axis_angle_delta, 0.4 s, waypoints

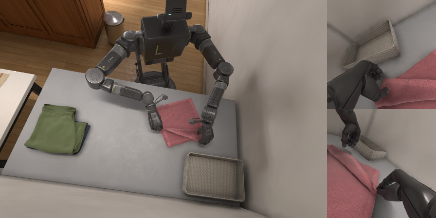R 578 -144 39, 29 19 -94, 95 2 30, 0, tips 17 44 125, 22 52 126, 8 50 126, -12 47 122, -27 49 110. L 703 82 66, -10 -1 -100, -100 0 10, 30, tips 15 -24 124, 21 -69 125, 4 -69 125, -12 -70 122, -28 -72 109. Base. Camera 813 -310 1039, -33 20 -92, 25 96 12

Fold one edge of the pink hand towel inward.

right position: 0.0 0.0 0.0; rotation: -0.52 0.85 0.06 0.5; thumb: 0.4 4.0 -2.4; index: -0.4 -2.5 -1.2; middle: -0.3 -1.2 -0.7; ring: 0.0 0.0 0.0; little: 0.0 0.1 0.0
left position: 0.0 -1.1 0.2; rotation: -0.02 -0.98 -0.19 0.3; gripper: 3.0; thumb: 0.0 0.1 0.0; index: 0.0 0.0 0.0; middle: 0.0 -0.1 0.0; ring: 0.0 0.0 0.0; little: 0.0 0.0 0.0
base: 0.0 0.0 0.0
